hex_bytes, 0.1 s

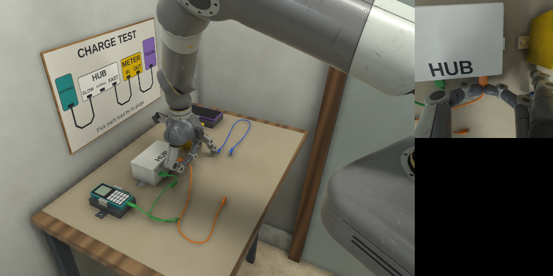R -66 571 739, 4 100 5, 58 -6 82, 0, tips 0 -13 157, 30 104 172, 0 8 159, -30 104 172. Base. Camera 591, 0 54 84, 100 0 0

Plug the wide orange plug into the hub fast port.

80E7F87FE800800800FFF80080D7E68008008008007D67D98007E3813800800800
